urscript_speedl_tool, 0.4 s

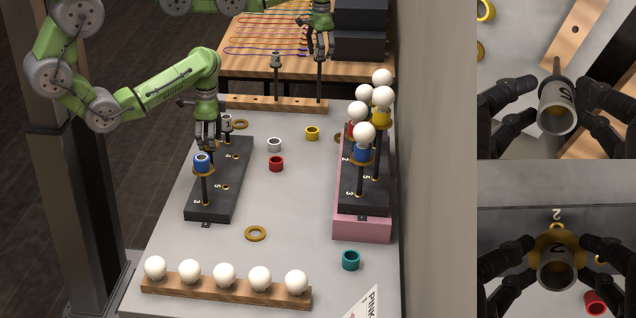R -124 984 1566, 0 100 0, 18 0 98, 41, tips 19 -28 147, 18 29 146, -18 28 146, -18 -27 146. L 238 899 1967, 0 100 0, -33 0 94, 35, tips 18 25 146, 18 -26 147, -18 -26 146, -18 26 147. Base. Camera 1121, -2 56 83, 100 4 0

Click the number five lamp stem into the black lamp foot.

speedl(in_tool([0.000, 0.001, 0.014, 0.00, 0.00, 0.00]), a=5) # right
rq_move(202) # right
set_thumb([0.000, 0.000, 0.000]) # right
set_index([0.000, 0.000, 0.000]) # right
set_middle([0.000, 0.000, 0.000]) # right
set_ring([0.000, 0.000, 0.000]) # right
speedl(in_tool([-0.001, -0.001, -0.001, 0.00, 0.00, 0.00]), a=5) # left
rq_move(183) # left
set_thumb([0.000, 0.000, 0.000]) # left
set_index([0.000, 0.000, 0.000]) # left
set_middle([0.000, 0.000, 0.000]) # left
set_ring([0.000, 0.000, 0.000]) # left
set_base([0.000, 0.000, 0.000])
